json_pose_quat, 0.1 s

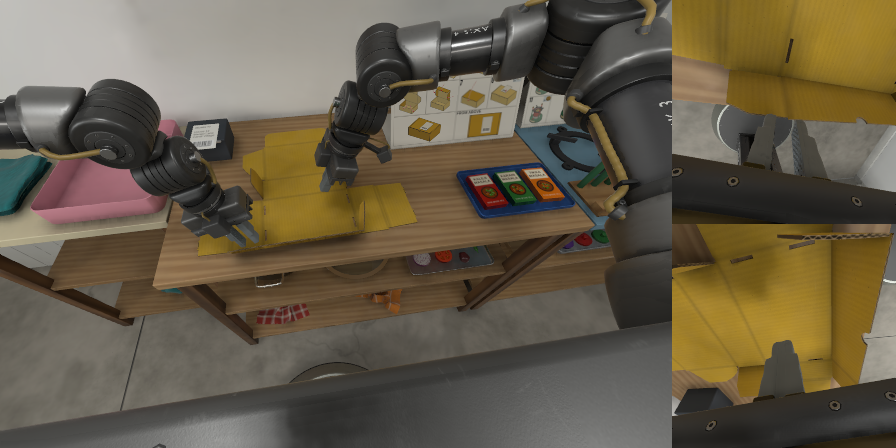R 544 -46 120, 10 30 -95, -99 -4 -12, 0. L 439 130 99, -4 -28 -96, 3 -96 28, 19. Base. Head -8 55. Camera 121 -11 572, 57 -8 -82, -14 -99 0
{"right": {"position": [0.544, -0.046, 0.120], "rotation": [0.148, -0.718, 0.677, 0.067], "gripper": 0.000}, "left": {"position": [0.439, 0.130, 0.099], "rotation": [0.143, 0.989, 0.014, -0.020], "gripper": 0.019}, "base": [0.000, 0.000, 0.000], "head": [-0.141, 0.961]}

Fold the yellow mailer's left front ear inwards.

{"right": {"position": [0.555, -0.015, 0.090], "rotation": [0.124, -0.721, 0.681, 0.033]}, "left": {"position": [0.413, 0.148, 0.094], "rotation": [0.172, 0.985, 0.014, -0.029]}}
